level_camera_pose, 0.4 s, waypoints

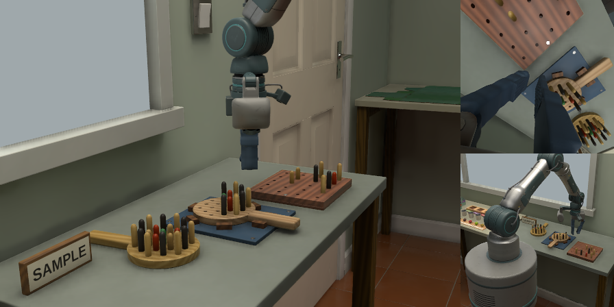R 33 295 1083, 0 100 -1, 1 -1 -100, 16. Base. Camera 1200, 0 25 97, 100 2 0
R508574521500600499501499400016 B500500500

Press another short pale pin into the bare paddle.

R529577539500600500493500400016
